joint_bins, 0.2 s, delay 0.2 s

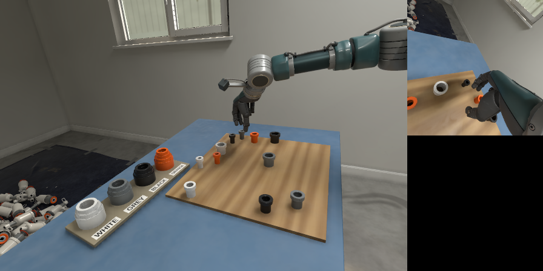R joints 49 95 -58 90 57 -66 71, 433 -640 107, 0 -1 -100, 43 -90 1, 47, tips 15 16 124, 24 78 126, 6 78 125, -10 40 66, -22 39 60. Torso joints 634. Base. Camera 376 124 406, 23 -89 -40, -97 -22 -9

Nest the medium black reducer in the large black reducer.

134 146 103 128 138 153 120 125 128 128 128 128 128 128 128 128 128 128 128 128 128 128 128 128 128 128 128
